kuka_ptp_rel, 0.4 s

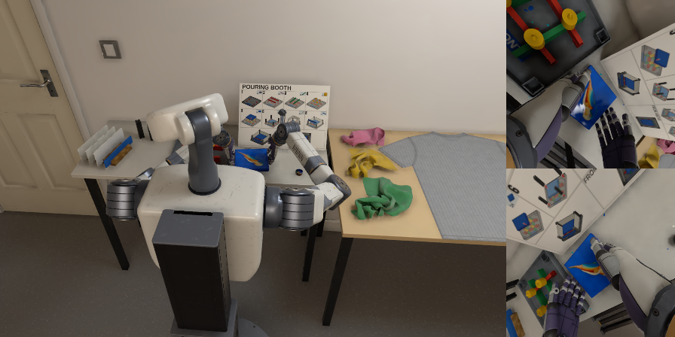R joints 53 27 -46 77 65 -68 108, 679 -74 892, 10 91 -40, 47 -40 -79, 29, tips 55 104 74, 26 141 100, 5 155 100, -18 146 97, -40 123 85. L joints 51 13 -49 81 41 -70 137, 675 -40 892, 32 -86 -40, -36 -50 79, 30, tips 56 -104 74, 27 -144 97, 4 -154 101, -17 -146 96, -40 -123 85. Torso joints 661. Base. Camera -582 -175 1846, 76 7 -65, 8 -100 -1

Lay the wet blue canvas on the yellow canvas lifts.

R: PTP_REL {A1 0.02, A2 -0.38, A3 -0.14, A4 0.10, A5 -0.40, A6 0.01, A7 0.47}
R: GRIP(29.1)
L: PTP_REL {A1 0.13, A2 -0.57, A3 -0.14, A4 -0.33, A5 -0.35, A6 -0.03, A7 0.26}
L: GRIP(29.5)
L: SET_middle({middle_x 0.1, middle_y 0.1, middle_z 0.9})
